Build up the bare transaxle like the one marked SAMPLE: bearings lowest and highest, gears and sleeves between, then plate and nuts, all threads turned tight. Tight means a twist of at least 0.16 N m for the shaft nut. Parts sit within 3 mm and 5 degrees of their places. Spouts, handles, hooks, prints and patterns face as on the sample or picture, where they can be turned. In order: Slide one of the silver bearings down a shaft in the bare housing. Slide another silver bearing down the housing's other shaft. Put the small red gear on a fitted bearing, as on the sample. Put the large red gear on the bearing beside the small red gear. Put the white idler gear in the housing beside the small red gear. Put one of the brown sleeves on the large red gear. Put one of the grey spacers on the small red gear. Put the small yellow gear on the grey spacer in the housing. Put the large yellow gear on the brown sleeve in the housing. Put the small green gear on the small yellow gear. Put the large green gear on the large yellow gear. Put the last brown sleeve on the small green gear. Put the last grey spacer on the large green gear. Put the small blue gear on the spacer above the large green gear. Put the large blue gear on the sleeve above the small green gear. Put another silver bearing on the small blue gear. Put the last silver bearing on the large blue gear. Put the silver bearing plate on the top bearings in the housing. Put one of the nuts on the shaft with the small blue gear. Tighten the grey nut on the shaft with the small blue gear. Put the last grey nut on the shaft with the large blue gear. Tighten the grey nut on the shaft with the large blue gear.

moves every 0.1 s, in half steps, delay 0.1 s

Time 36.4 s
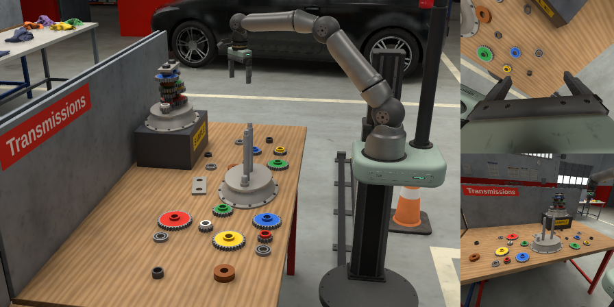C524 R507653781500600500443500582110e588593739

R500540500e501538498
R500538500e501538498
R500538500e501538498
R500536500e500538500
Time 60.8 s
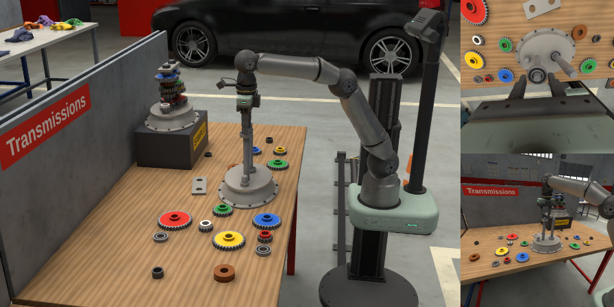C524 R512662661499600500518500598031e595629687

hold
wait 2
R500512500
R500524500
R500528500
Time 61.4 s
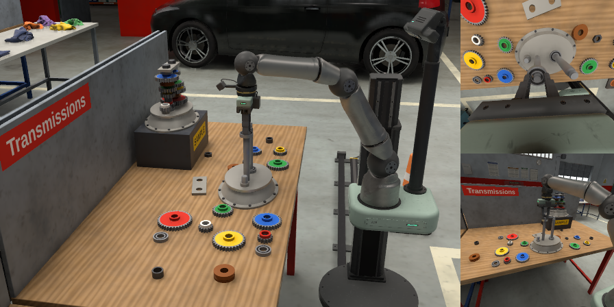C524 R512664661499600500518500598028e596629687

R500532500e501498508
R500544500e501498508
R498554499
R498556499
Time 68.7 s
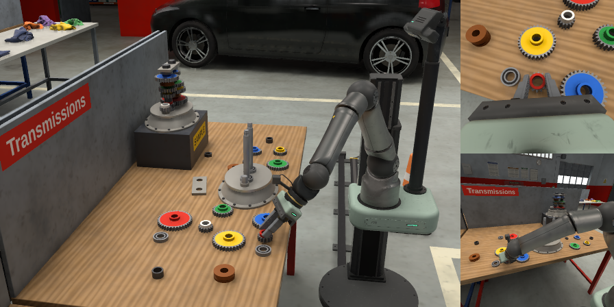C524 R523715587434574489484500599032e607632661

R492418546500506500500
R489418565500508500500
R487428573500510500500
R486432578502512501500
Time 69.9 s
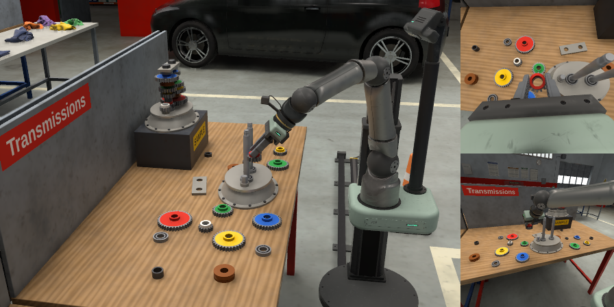C524 R516667630433574503505500600032e623619688

R485440582500512500500
R486450590500512500500
R486464590500512500500
R487488576500510500500
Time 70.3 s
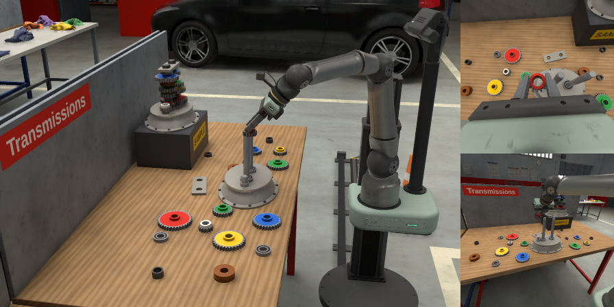C524 R512654649434574509513500599032e627617693

R490508555500506500500
R495510530
hold
R501502498
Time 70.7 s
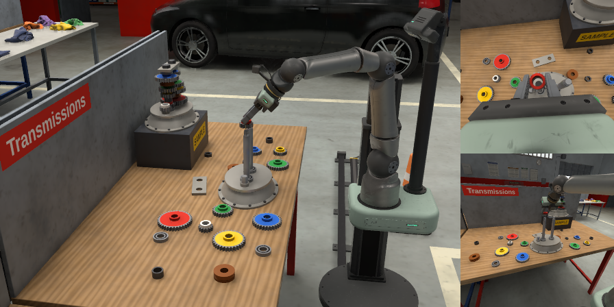C524 R510653661434574512518500598032e629617696

hold
hold
hold
R500514500
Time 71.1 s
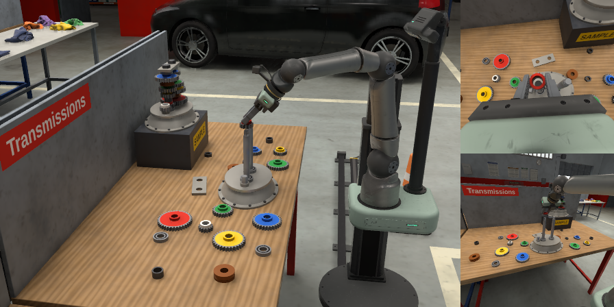C524 R510653661434574512518500598032e629617696

R501530498
R503538500
R502540501
R500548500
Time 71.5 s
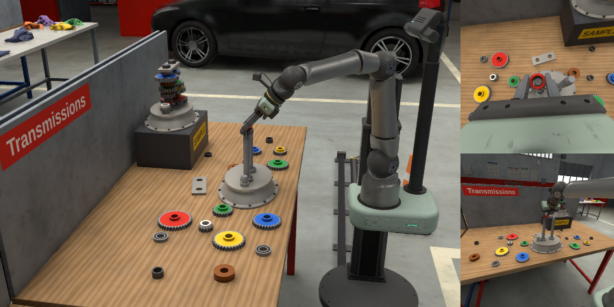C524 R510660661434574512518500598032e630617696

R500560500
R500574500
R500586500
R501590498
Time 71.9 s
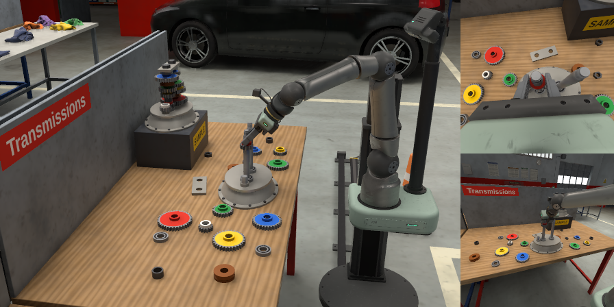C524 R510675661434574512518500598032e629617695

R503588500
R502582501
R500572500
R500550500e480504496
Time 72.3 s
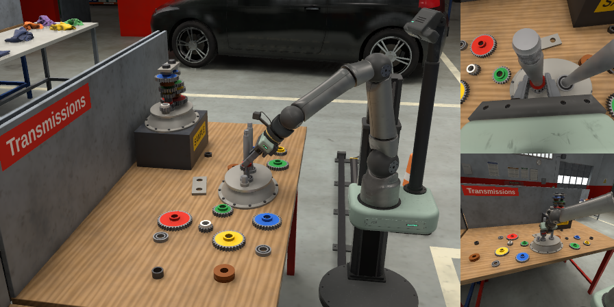C524 R510694661434574512518500598032e625617693

R501532498500500500511
R502514501
hold
hold
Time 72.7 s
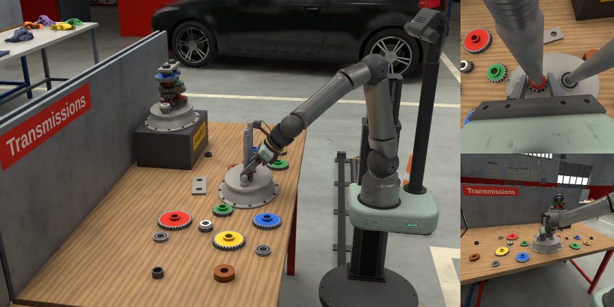C524 R510700661434574512518500598043e622618692

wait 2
R522486495
R543474484
R545466457
R526470427501498498506
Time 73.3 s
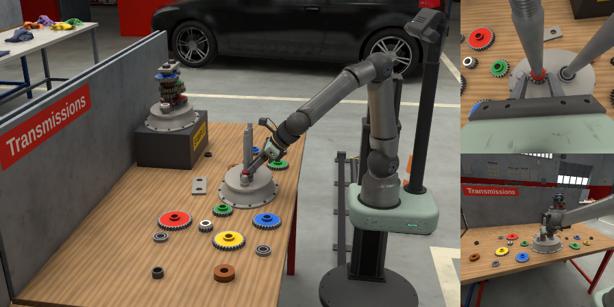C524 R516696659434574512518500598043e626617694

R488482416501494498500
R447496418500494500500
R419504431500494500500
R409506440499492502500
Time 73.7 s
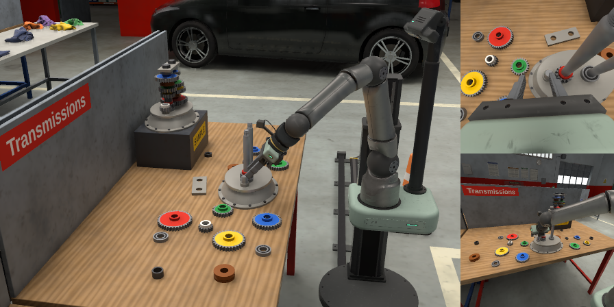C524 R511693641434574510514499599049e620619688

R403508451499492502500
R401512455500492500500
R400516457500492500500e414552468
R400518457499492502500e413558470
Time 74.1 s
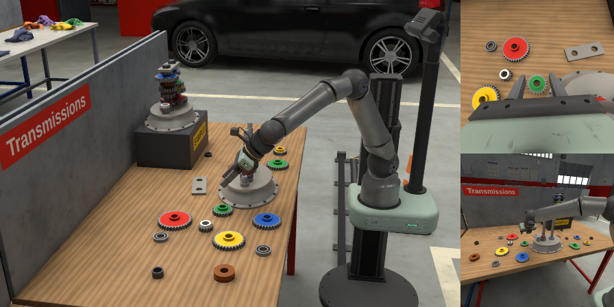C524 R490695629434575506509499600049e602627677

R399516455499492502500e414566468
R399514455500492503500e415578467
R400518457500492503500
R406524462499492502500
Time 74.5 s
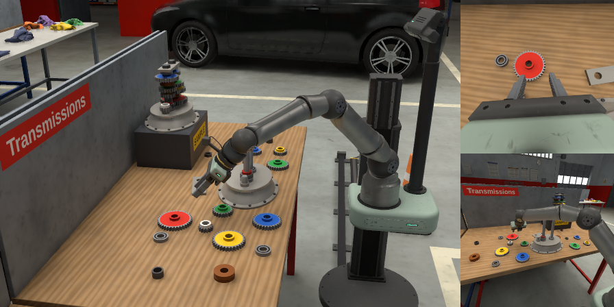C524 R468699619433575503503499600049e583643670

R428536473
R455542488
R478526495
R491510498
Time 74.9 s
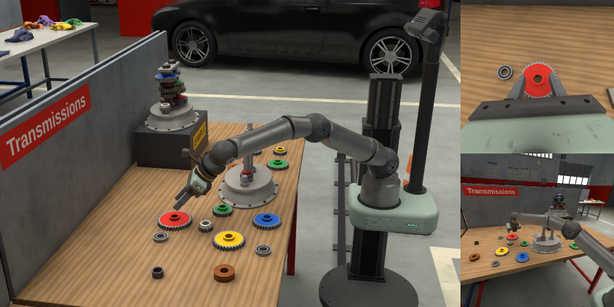C524 R455707614433575500500500600049e570661664

hold
R500500500
hold
hold
R494514500
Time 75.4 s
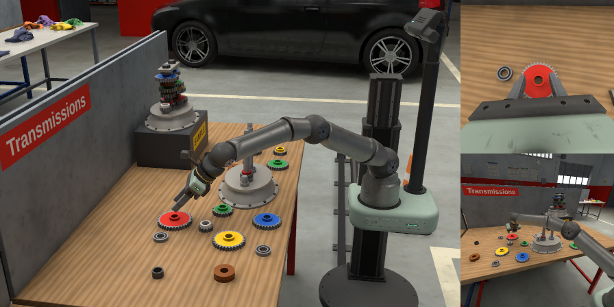C524 R454707614433574500500500600049e569663663

R489530501
R487536502
R492534501
R496528499
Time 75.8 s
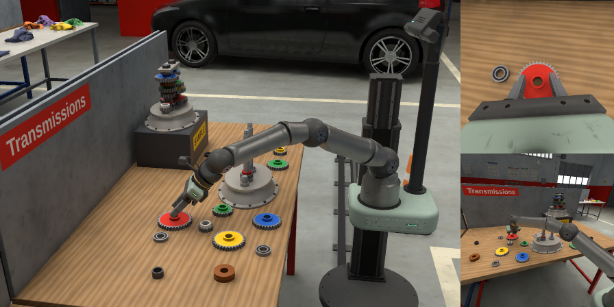C524 R452713614433574500500500600049e568665663

R498522499
R500512500
hold
R500500500
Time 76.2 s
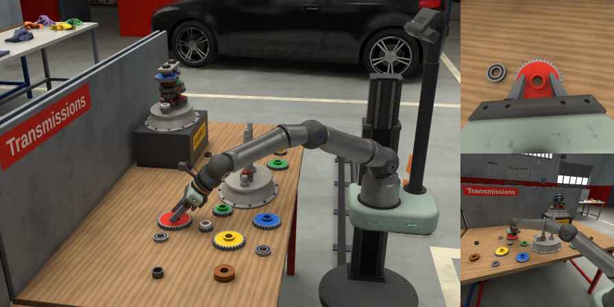C524 R452717614433574500500500600049e567667663

R500500500500500500460
R500500500500500500460
R500500500500500500460
R500500500500500500490
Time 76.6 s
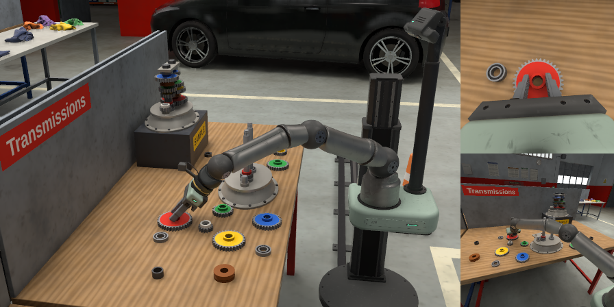C524 R452717614433574500500500600034e567667663

R500494500500500500490
R500474503500500500490
R505446507
R516416524
R532400543500502503500
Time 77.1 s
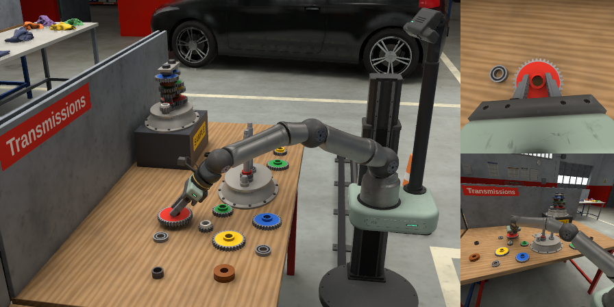C524 R452711615434575500500500600034e567666663

R544406559500504503500
R548418564499506502500e549414553
R548426567500506500500
R549424569500506500500
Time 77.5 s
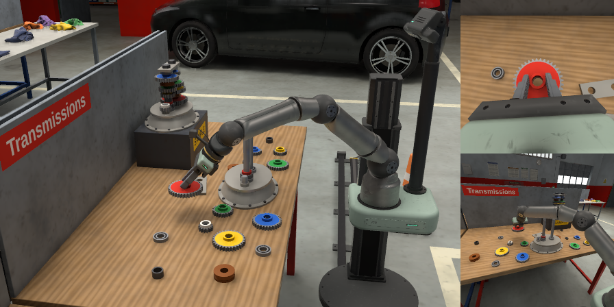C524 R461693628433574502504500600034e577648673

R552424565
R551424567500504500500
R549424566502506501500
R549424566500506503500
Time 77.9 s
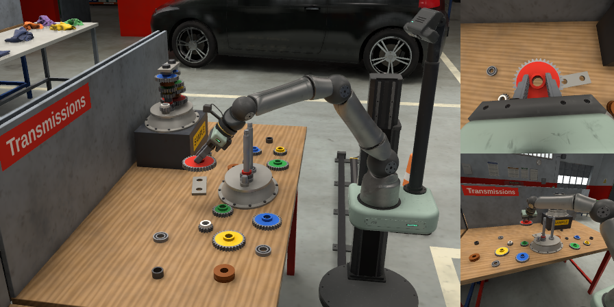C524 R472677643434575505507500600034e589634683

R548424567499506502500
R549424569500506500500
R552428565
R558432565502504501500
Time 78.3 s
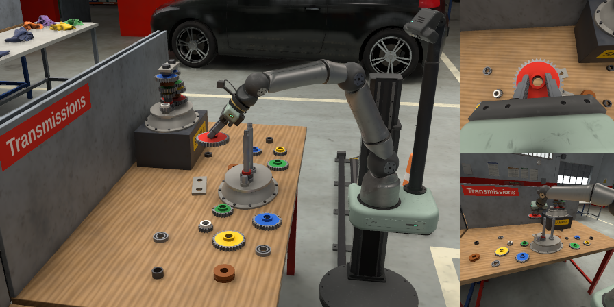C524 R483662658434575508511500599034e603625690

R569442564499506502500
R578454559499506502500
R587466556502506501500
R589482550502506501500
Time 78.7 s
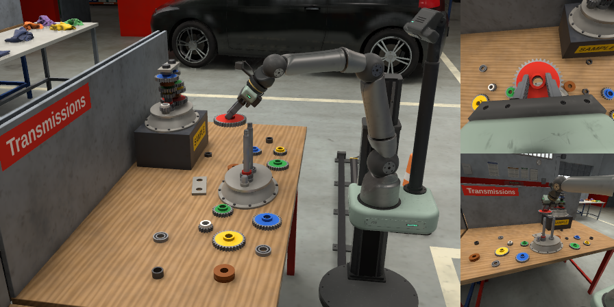C524 R499651672434574510515500599034e620618696

R575500538500506500500
R553514527500504500500
R528514513
hold
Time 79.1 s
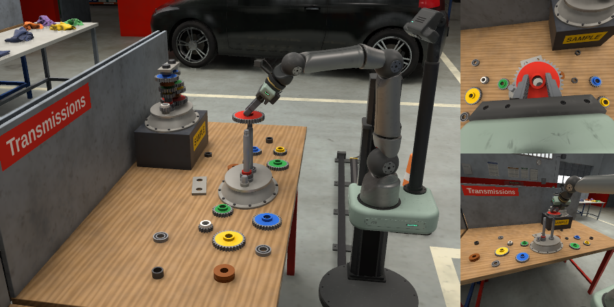C524 R513653680434574512518500598034e637616700

R501498498
hold
hold
hold
R502510501
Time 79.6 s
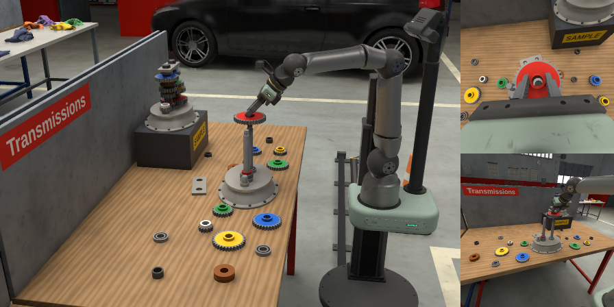C524 R513654680434575512518500598034e638616700

R502526501
R503532500
R503534500
R503544500
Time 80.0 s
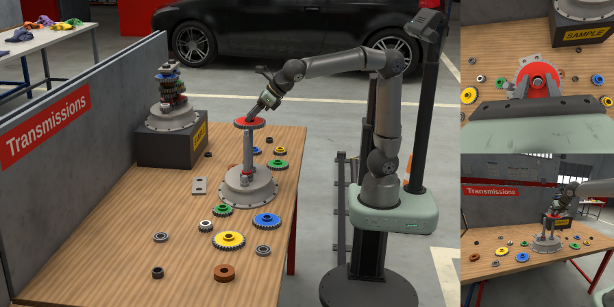C524 R513659680434575512518500598034e638616700

R503556500
R501570498
R500580500
R502586501
